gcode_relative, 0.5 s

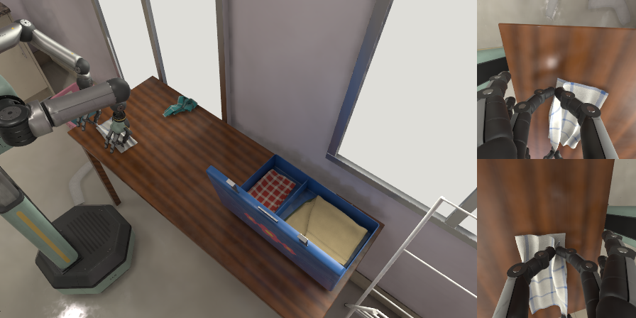R 434 -71 54, -21 -1 -98, -98 -4 21, 0, tips 0 -11 145, 23 78 145, 0 5 147, -23 78 145. L 416 159 53, -19 -8 -98, 98 3 -20, 0, tips 0 6 146, 23 -78 145, 0 -9 148, -23 -78 145. Base. Camera 11 -1296 1452, 43 41 -80, 69 -72 0

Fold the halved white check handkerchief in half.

T1 G91 G1 X21.0 Y1.2 Z19.0 A0.2 B-2.0 C0.0 S0.0
T2 G91 G1 X25.0 Y0.7 Z23.2 A-0.1 B-1.4 C0.0 S0.0
